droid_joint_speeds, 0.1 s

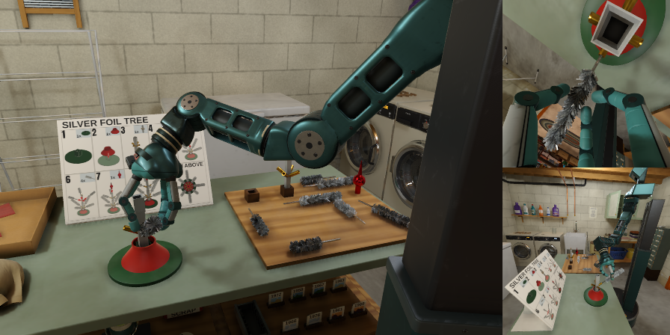R joints -68 32 70 47 -79 137, 147 501 153, -35 1 -94, 43 -89 -17, 33, tips 0 -38 153, 16 9 147, -16 9 148. Torso joints 776. Base. Camera -462 260 526, 93 8 -37, 9 -100 1

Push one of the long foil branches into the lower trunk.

[0.03, -0.06, 0.41, -0.01, -0.26, 0.17, 0.53, 0.000, -0.052, -0.006, 0.082, 0.050, 0.012, -0.087, 0.047, 0.007, 0.000, 0.000, 0.000, 0.00]
